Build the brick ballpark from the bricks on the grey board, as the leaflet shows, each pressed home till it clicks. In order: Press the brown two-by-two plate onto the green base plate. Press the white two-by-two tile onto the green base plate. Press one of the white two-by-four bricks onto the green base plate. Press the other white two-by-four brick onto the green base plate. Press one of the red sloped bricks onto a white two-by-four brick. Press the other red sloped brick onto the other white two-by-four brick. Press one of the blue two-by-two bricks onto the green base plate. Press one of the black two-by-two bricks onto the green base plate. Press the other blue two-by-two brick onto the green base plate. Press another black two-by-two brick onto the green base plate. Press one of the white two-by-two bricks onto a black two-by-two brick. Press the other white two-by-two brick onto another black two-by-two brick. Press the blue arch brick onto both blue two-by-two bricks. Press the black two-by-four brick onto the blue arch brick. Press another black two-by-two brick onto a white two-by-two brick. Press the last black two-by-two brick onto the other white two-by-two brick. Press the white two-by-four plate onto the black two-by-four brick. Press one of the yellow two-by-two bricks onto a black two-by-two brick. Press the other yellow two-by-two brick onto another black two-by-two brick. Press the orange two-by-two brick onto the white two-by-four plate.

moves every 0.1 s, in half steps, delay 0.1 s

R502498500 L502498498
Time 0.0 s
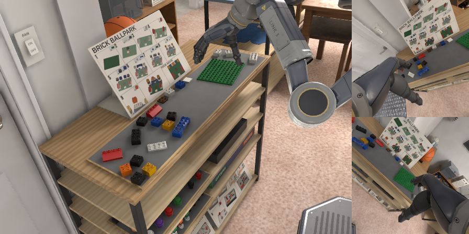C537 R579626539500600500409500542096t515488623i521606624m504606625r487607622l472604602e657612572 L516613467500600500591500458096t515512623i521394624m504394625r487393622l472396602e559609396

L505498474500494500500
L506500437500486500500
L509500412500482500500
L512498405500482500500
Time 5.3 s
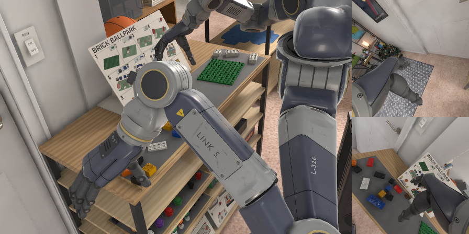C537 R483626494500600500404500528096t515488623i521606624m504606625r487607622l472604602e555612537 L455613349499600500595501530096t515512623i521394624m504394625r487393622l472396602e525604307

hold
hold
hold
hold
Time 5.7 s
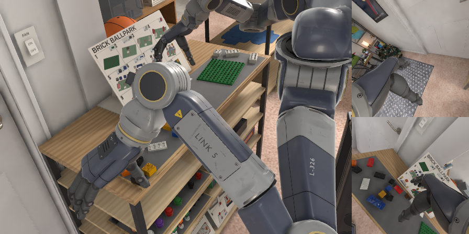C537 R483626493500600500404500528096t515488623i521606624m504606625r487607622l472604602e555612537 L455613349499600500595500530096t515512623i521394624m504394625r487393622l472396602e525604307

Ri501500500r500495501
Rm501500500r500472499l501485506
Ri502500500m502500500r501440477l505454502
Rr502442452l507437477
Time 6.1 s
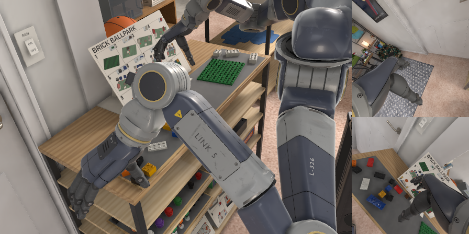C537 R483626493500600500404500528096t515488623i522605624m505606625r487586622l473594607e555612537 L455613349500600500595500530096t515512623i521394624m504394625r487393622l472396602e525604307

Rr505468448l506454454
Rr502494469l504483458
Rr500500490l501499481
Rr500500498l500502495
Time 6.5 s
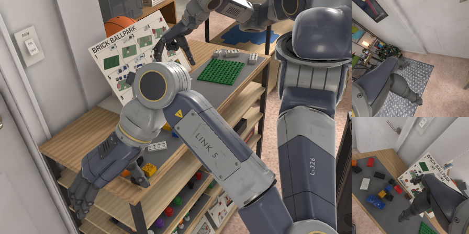C537 R483626493500600500404500528096t515488623i523606624m506606625r490540568l478538563e555612537 L455613349499600500595500530096t515512623i521394624m504394625r487393622l472396602e525604307

R502504510500494500500t500506501i500490501m500493500r500500498l501501497
R503516530500480500500t500512501i500485501m500488500
R503528551500468500500t500513501i501487500m500488500r500500499
R504538565500464500500t500513500i501489500m500488500
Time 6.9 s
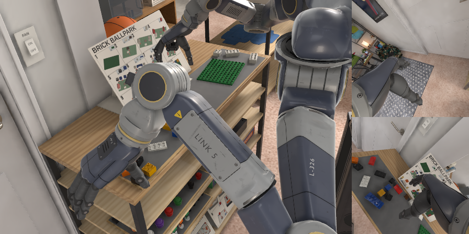C537 R483628498501600500402501518084t515497624i523593625m506597625r490540566l479539560e560614537 L455613348500600500595500530096t515512623i521394624m504394625r487393622l472396602e525604307

R505546570500464500500t500512500i500488500m500488500
R503550569498464502500t500513500i500487500m500488500
R503550567500462502500t500512500i500489500m500488500e552510495
R503550567500462500500t500510500i500495500m500490500
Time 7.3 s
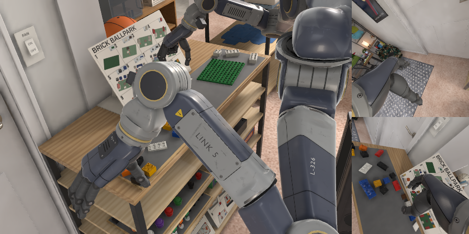C537 R483639512500600499400500491053t515512624i524578625m506582625r490540566l479539560e575619536 L455613349499600500595500530096t515512623i521394624m504394625r487393622l472396602e525604307

R503550569500464500500t500503500i500497500m500495500
R503552567500464502500t500502500m500497500
R505552567500462502500t500503500i500497500m500498500
R505552567500462502500t500501500i500499500m501499500
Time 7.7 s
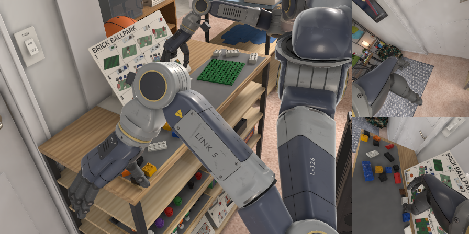C537 R483650527500600499407500464041t515518624i524574625m506575625r490540566l479539560e581620536 L455613349500600500595500530096t515512623i521394624m504394625r487393622l472396602e525604307

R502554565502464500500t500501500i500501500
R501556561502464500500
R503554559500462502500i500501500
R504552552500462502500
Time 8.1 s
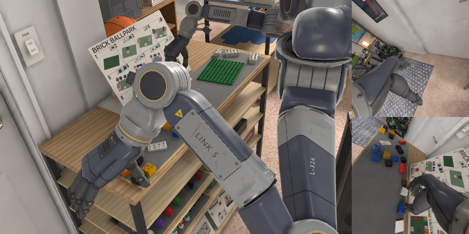C537 R483662541500600499420500440039t515520624i524574625m507574625r490540566l479539560e576619536 L455613349499600500595500530096t515512623i521394624m504394625r487393622l472396602e525604307

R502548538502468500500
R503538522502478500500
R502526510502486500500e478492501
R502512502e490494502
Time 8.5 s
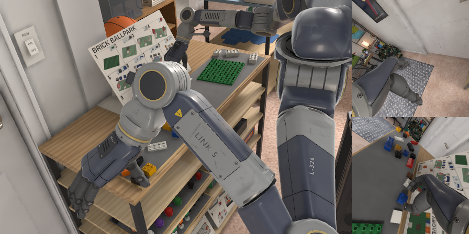C537 R483672549500600499435500424039t515520624i524574625m507574625r490540566l479539560e567617537 L455613349500600500595500530096t515512623i521394624m504394625r487393622l472396602e525604307

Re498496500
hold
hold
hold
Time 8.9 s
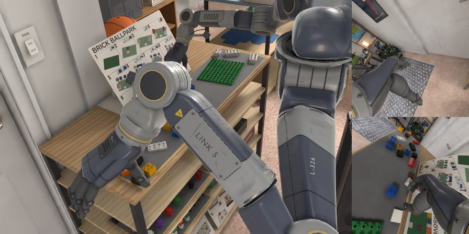C537 R484673549500600500436500423039t515520624i524574625m507574625r490540566l479539560e566616537 L455613349499600500595501530096t515512623i521394624m504394625r487393622l472396602e525604307

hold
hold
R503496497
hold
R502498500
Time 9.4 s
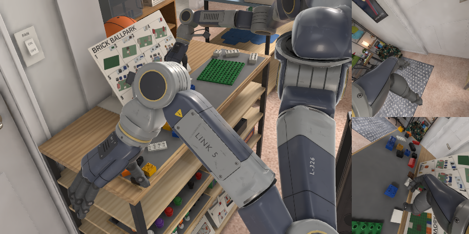C537 R484673549500600500436500423039t515520624i524574625m507574625r490540566l479539560e566616537 L455613349500600500595500530096t515512623i521394624m504394625r487393622l472396602e525604307

hold
R502498500t500498500i500502500m500502500
R514492489500498500500t500491500i500509500m500509500
R532482477500496500500
R542486468500496502500
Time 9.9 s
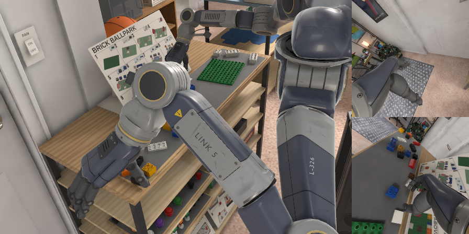C537 R485672547500600500437500423050t515515625i524579625m507579625r490540566l479539560e567616537 L455613349500600500595500530096t515512623i521394624m504394625r487393622l472396602e525604307

R546496465500496502500
R535508472
R517514486
R505514495
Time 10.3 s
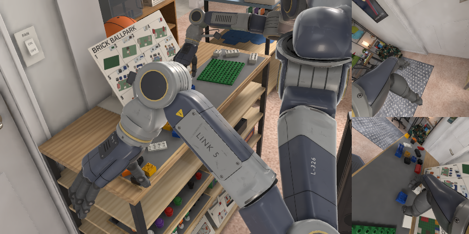C537 R493672541499600501438500421057t515511624i524583625m507583625r490540566l479539560e577621535 L455613349499600500595501530096t515512623i521394624m504394625r487393622l472396602e525604307

R502506500
hold
hold
hold
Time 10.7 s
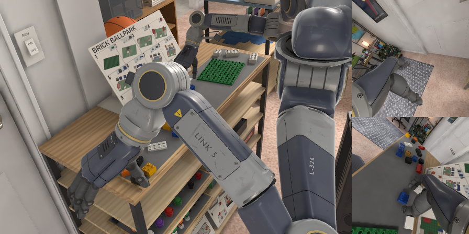C537 R493673541500600500438500421057t515511624i524583625m507583625r490540566l479539560e577622534 L455613349500600500595500530096t515512623i521394624m504394625r487393622l472396602e525604307

hold
R502510500500498500500t500507500i500495500m500495500
R502522498498498498500e494500501
R502528498i500495500m500495500
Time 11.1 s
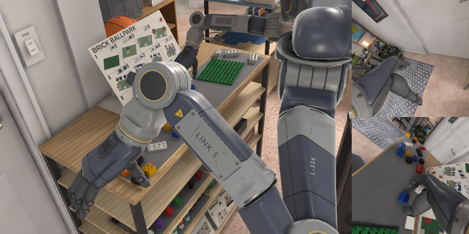C537 R493675541500600500439500421051t515514625i524580625m507580625r490540566l479539560e577622534 L455613349499600500595500530096t515512623i521394624m504394625r487393622l472396602e525604307

R502526500500500500500t500504500i500495500m500495500
R504520499t500504500i500495500m500495500
R504514499i500495500m500495500
R502506500t500504500i500495500m500495500
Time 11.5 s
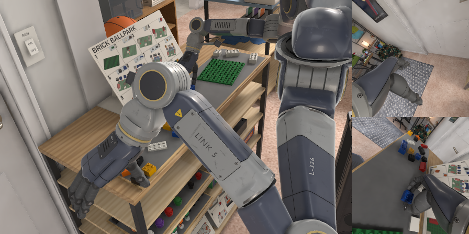C537 R494680541500600499439500421039t515520625i524574625m507574625r490540566l479539560e576623534 L455613349500600500595500530096t515512623i521394624m504394625r487393622l472396602e525604307

Rt500504500i500495500m500495500
Rt500504500i500495500m500495500
Rt500505500i500495500m500495500
Rt499500500i500494500m500494500
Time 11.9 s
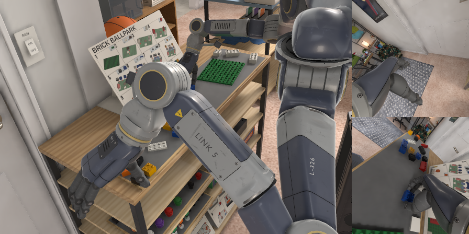C537 R494680541500600499439500421030t515523625i524568626m507568626r490540566l479539560e576624533 L455613349499600500595500530096t515512623i521394624m504394625r487393622l472396602e525604307

Rt500506499i499497499m499497499
Rt501516496i499494498m499494497r500500498l500500498
Rt503526492i499492497m499491496r500500497
Rt503526492i499490497m500490496r500500497l500500497
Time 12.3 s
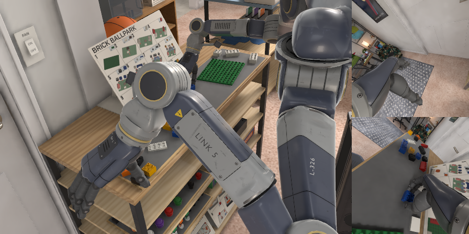C537 R494680541500600500439500421027t515525624i524567625m506566625r490540565l479539558e576624533 L455613349499600500595500530096t515512623i521394624m504394625r487393622l472396602e525604307

Rt502525492i498487496m500488495r500500497
R502496500r500500497l501501498
R508486500r500500497l501501498
R515478501r500500497l500501498
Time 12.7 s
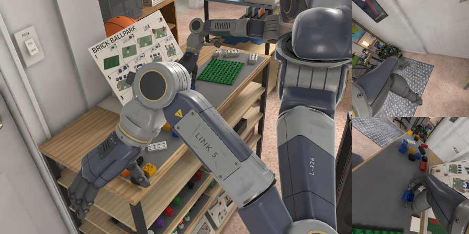C537 R494680541500600499439500421026t515526624i524567625m507567625r490540561l479540556e576623533 L455613349500600500595500530096t515512623i521394624m504394625r487393622l472396602e525604307

R523488501
R529504502r500501497l500500498
R520514500
R508514498l500501498
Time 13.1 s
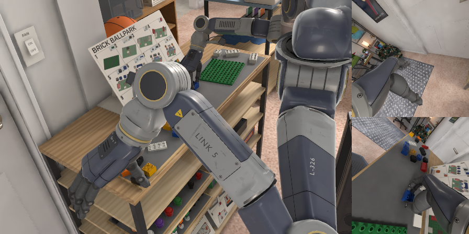C537 R498679541500600500439500421026t515526624i523567625m507567625r491541558l479541553e580624533 L455613349499600500595500530096t515512623i521394624m504394625r487393622l472396602e525604307

R502510500
Rr499501499l500501499
hold
hold
Rt501513497i499494499m499494498
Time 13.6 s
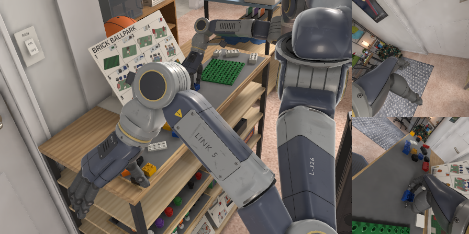C537 R499681541500600500439500421026t515526624i523567625m507566625r490542556l478542551e581625532 L455613349500600500595500530096t515512623i521394624m504394625r487393622l472396602e525604307

Rt500499500i500499500m500499500r501500500
Rt500498500i500501500m500501500
Rt500498500i500503500m500503500
Rt500498500i500504500m500504500
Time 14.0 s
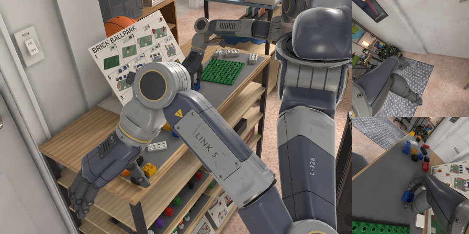C537 R499681541500600500439500421030t515523624i524568625m507568625r491542556l478542551e581625532 L455613349499600500595500530096t515512623i521394624m504394625r487393622l472396602e525604307

R502498500t500493500i500508500m500508500r499499502l500499501
Ri500507500m500508500r499499504l500500503
Rl500499504
Rt500499500r500499506
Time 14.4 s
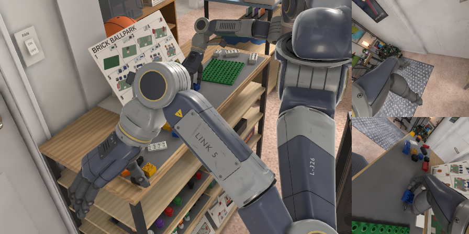C537 R499680541500600500439500421045t515517624i524576626m507576625r490541559l478541553e581625532 L455613349499600500595500530096t515512623i521394624m504394625r487393622l472396602e525604307

Ri500501500l501497504
Rr500500504l501498503
Rr500500502l501499503
Rr500500502
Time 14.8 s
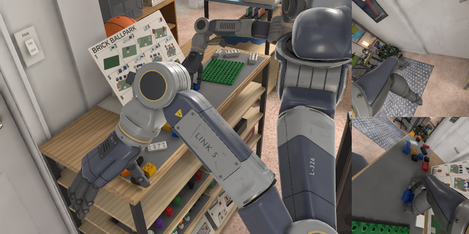C537 R499680541500600500439500421046t515516624i524577625m507578625r490540565l479539558e581625532 L455613349499600500595500530096t515512623i521394624m504394625r487393622l472396602e525604307

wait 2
R502498500
R502492500
R502478500
R502462500e505484511
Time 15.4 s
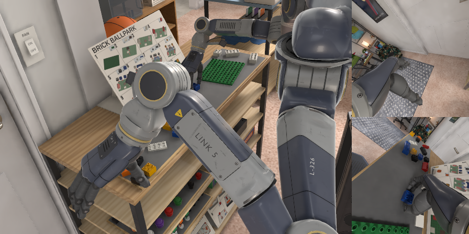C537 R499679541500600500439500421046t515516624i524577625m507578625r490540566l479539559e581625532 L455613349500600500595500530096t515512623i521394624m504394625r487393622l472396602e525604307

R502444500e505478515
R502448500e503482514
R502472500
hold
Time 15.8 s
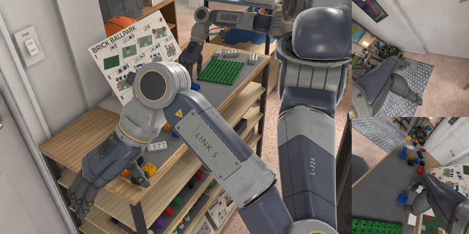C537 R499669541500600500439500421046t515516624i524577625m507578625r490540566l479539559e582621535 L455613349499600500595500530096t515512623i521394624m504394625r487393622l472396602e525604307

hold
hold
R476494493500506500500t500504500i500498500m500498500
R446488486500512500500t501514498i500493499m500493498r500501498l500501499
R422492481500512500500t500505499i500497499m500497499r500501500l500500501
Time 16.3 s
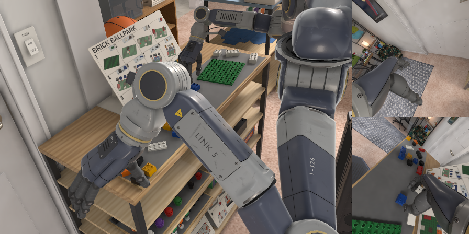C537 R497669541500600499438500422045t515517624i524577625m507577625r490540566l479539559e581621535 L455613349499600500595501530096t515512623i521394624m504394625r487393622l472396602e525604307

R409500477500512500500t501514497i499492499m500492498r500501498l500500499
R414508480502512502500t499494501i500502501m500501501r500500501l500500501e435486502
R433514484502512502500
R461520490
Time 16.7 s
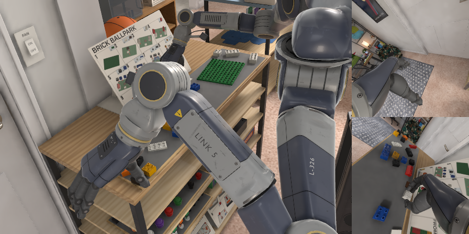C537 R478669536501600499431500428027t516529623i523570625m507570624r490541565l479539559e567619536 L455613349500600500595500531096t515512623i521394624m504394625r487393622l472396602e525604307

R485522495
R498514498
hold
hold
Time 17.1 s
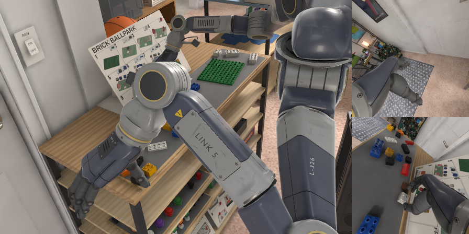C537 R472673535501600500428500430039t514520624i523574626m507574625r490540566l479539560e562619535 L455613349499600500595500530096t515512623i521394624m504394625r487393622l472396602e525604307

hold
R502508500
R504518501500502502500
R504522501
R504522499
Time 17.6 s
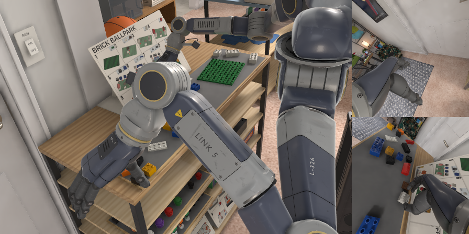C537 R472675535500600500428500430039t514520624i523574626m507574625r490540566l479539560e562620534 L455613349500600500595500530096t515512623i521394624m504394625r487393622l472396602e525604307

R502520498
R502518500
R502512500
R502506500
